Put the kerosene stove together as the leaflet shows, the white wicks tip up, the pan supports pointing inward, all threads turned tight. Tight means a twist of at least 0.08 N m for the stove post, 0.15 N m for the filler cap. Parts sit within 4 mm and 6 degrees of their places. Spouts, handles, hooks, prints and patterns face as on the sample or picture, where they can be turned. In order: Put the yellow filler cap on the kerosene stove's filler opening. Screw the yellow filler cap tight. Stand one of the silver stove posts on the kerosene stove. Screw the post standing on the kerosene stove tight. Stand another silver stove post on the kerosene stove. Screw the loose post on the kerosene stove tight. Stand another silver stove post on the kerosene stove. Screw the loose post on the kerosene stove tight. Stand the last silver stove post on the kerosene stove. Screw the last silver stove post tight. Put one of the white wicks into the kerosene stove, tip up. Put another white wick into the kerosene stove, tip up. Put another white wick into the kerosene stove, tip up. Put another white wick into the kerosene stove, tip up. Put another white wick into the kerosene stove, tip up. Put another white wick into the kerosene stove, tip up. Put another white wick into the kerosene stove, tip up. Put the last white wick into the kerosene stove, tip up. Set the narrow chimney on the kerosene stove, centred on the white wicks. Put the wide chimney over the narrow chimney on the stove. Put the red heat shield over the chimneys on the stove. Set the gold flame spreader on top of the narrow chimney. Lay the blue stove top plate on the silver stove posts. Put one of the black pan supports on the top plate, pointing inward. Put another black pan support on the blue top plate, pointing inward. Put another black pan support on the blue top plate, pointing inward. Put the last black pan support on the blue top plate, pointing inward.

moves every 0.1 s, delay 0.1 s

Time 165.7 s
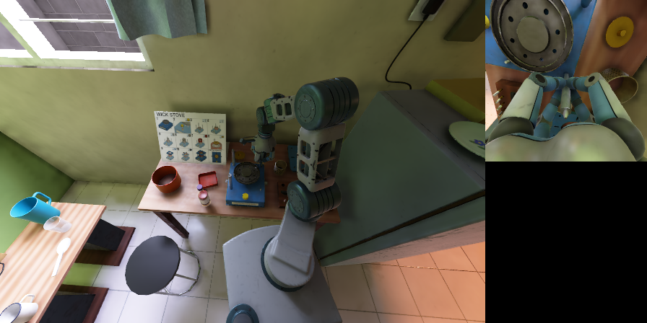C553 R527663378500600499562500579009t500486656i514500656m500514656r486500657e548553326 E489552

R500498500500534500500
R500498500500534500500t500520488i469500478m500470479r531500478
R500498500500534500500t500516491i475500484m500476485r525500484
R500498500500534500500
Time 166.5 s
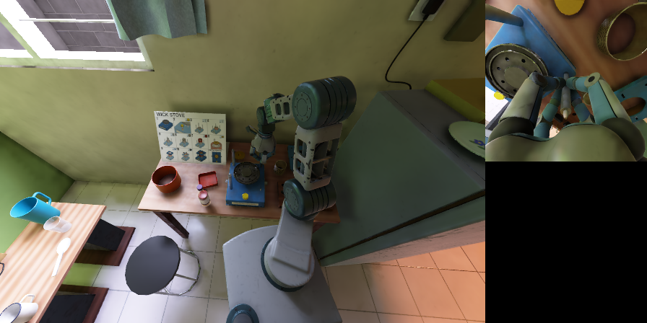C553 R527663378500600500599500514009t500486656i513500656m500514657r486500657e546552326 E489552

hold
hold
R500500500500506500500t500520488i469500478m500469479r531500478
R500500500500510500500t500522485i466500474m500466475r534500474
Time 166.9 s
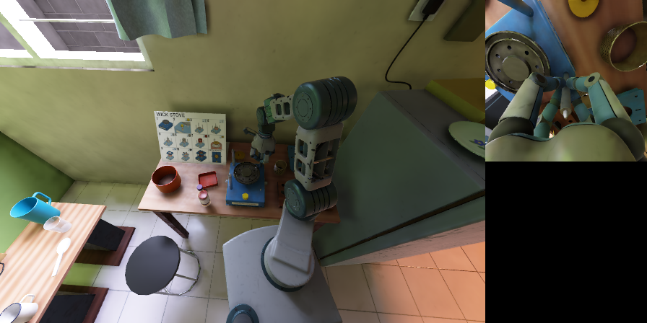C553 R527663378500600500597500523009t500486656i513500656m500514656r486500657e546552326 E489552

R500500500500509500500t500522486
R500500500500507500500
Ri466500475r534500475
hold
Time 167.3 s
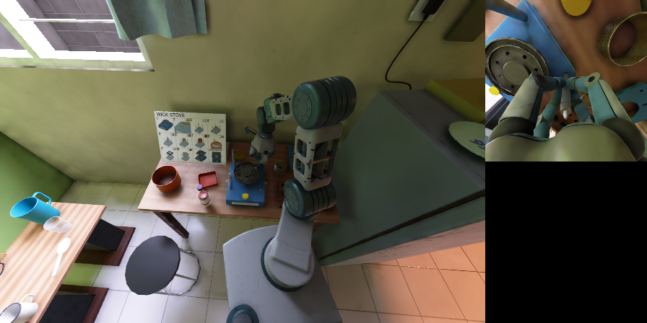C553 R527663379500600500599500513008t500487656i513500656m500514656r486500656e545552326 E489552

hold
R500499500t500512494i481500489m500482489r519500489
Rt500501500i500500499m500500499r500500499
R500498500t500498500i502500500m500502500r498500500
R500496500t500496500i504500500m500504500r496500500
R501488500t500493500i506500500m500506500r494500500
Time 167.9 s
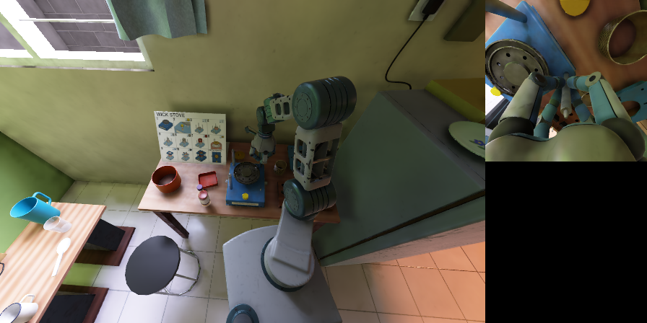C553 R527663378500600500599500512013t500484657i516500657m500517657r483500657e545552326 E489552

R500479500t500493500i507500500m500506500r494500500
R500469499t500495501
R500463499500499500500i503500501
R503465498500495500500
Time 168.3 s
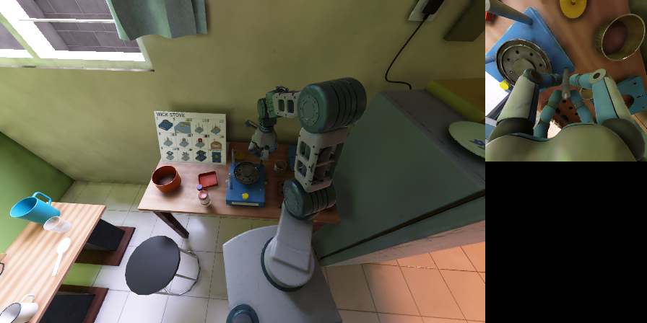C553 R527653378500600500599500511026t500477657i522500657m500522657r478500657e547550321 E489552

R508472497499490500500
R520482492499478500500
R531491487500467500500
R539498483500459500500
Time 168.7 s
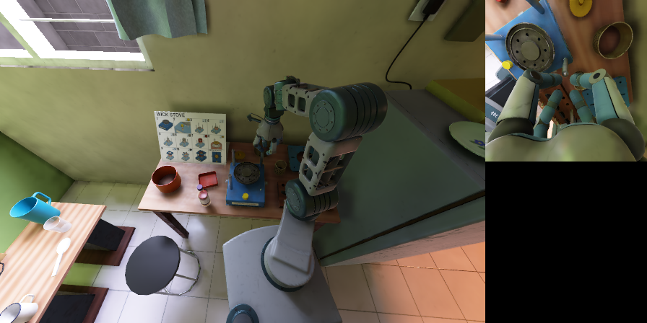C553 R533642376500600500594500534027t500477657i523500658m500523657r477500657e552549314 E489552

R542502482500455499500
R543504481500454499500e526500481
R543505481499454500500
R543506481499453500500
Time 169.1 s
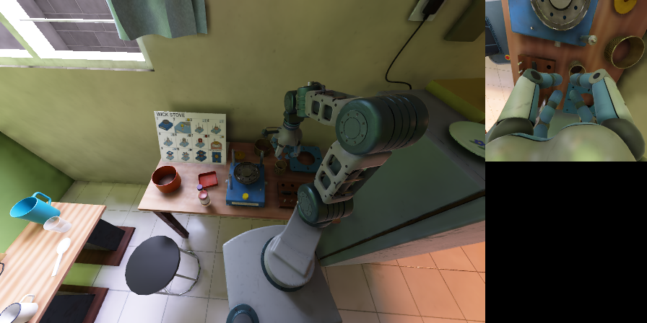C553 R551643368500600500554500584027t500477657i523500658m500523657r477500657e562548305 E489552

R542507482500453500500
R542508481500454500500
R543509482500454500500
R542511482500453499500
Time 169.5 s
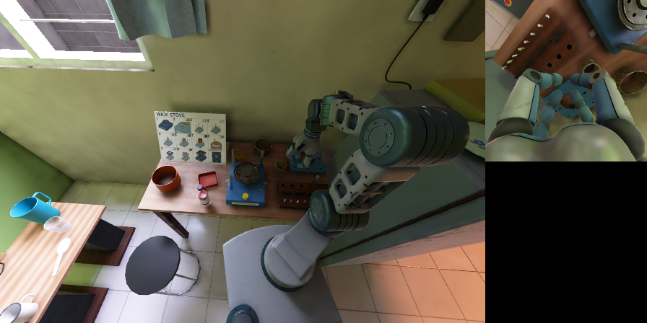C553 R569646361499600500490500599027t500477657i523500658m500523657r477500657e570548297 E489552

R541512482500453499500
R538515483500456499500
R533519486500460499500
R522524490500470499500
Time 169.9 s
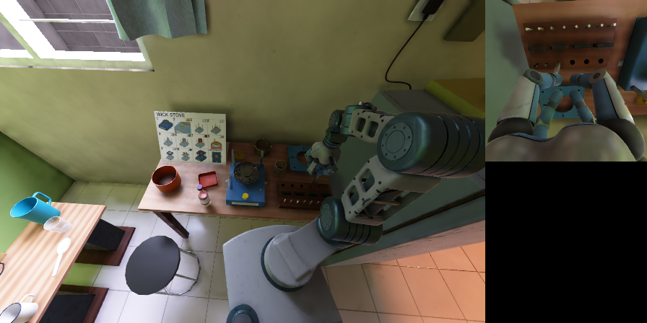C553 R585652354500600500431500573027t500477657i523500658m500523657r477500657e576548293 E489552

R511529495500481500500
R504533499500490500500
R501533500
R500526500500500499500
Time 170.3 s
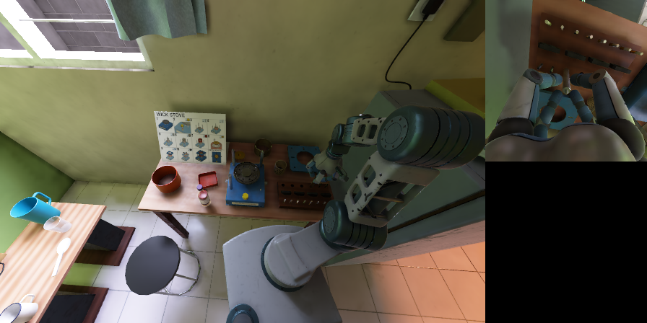C553 R590665352499600500415500553027t500477657i523500658m500523657r477500657e580550299 E489552

R499517500
R500508500
hold
hold
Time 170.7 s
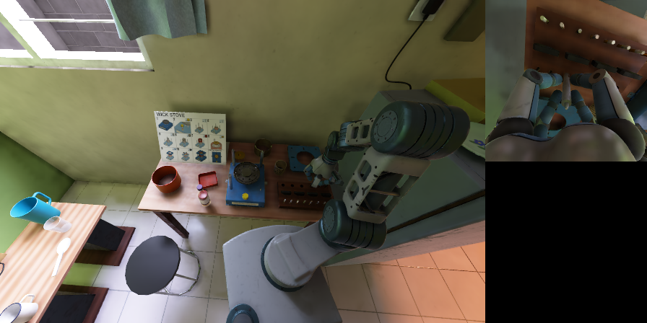C553 R590672352500600500415500553027t500477657i523500658m500523657r477500657e581552305 E489552

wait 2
R499504500t500505500i495500500m500496501r504500501
R499509500
R499510500t500505500i494500500m500496500r504500500
R500507500t500505500i494500500m500494500r506500500
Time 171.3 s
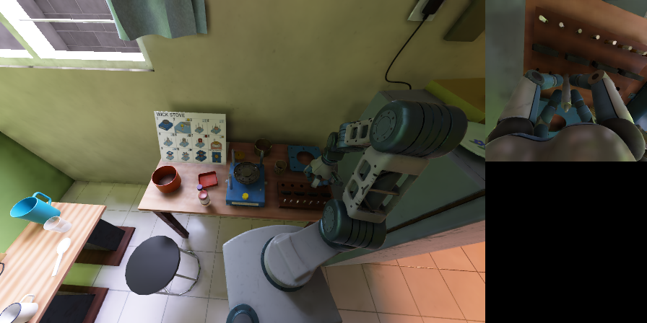C553 R590673352500600500415500553021t500480658i520500658m500521658r479500658e581552307 E489552

R500504500t500505500i494500500m500494500r506500500
Rt500505500i494500500
R500500500t500501499i498500499m500498499r502500499
Rt500507496i488500493m500488493r512500493
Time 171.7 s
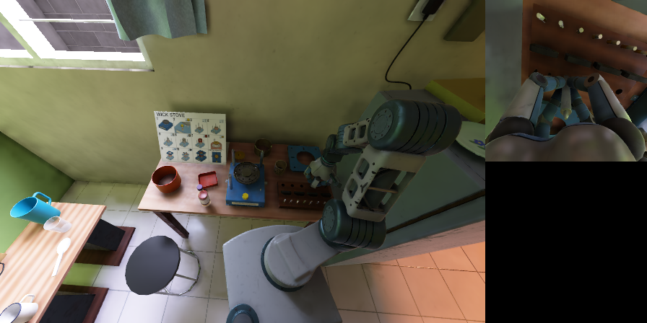C553 R590675352500600500415500553012t500485658i515500658m500516658r484500658e581553308 E489552

R500500500t500514491i477500485m500477485r523500485
R500497500t500519488i471500480m500471480r529500480
R500491500t500518489m500472482
R499484500500499500500r528500482
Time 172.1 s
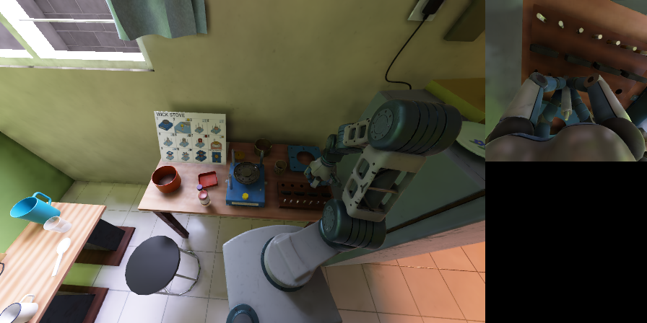C553 R590675352500600500415500553009t500487656i513500657m500514657r485500657e581553308 E489552

R497478499500493500500
R492475499500486500500
R481475498500474500500
R469478497500464500500
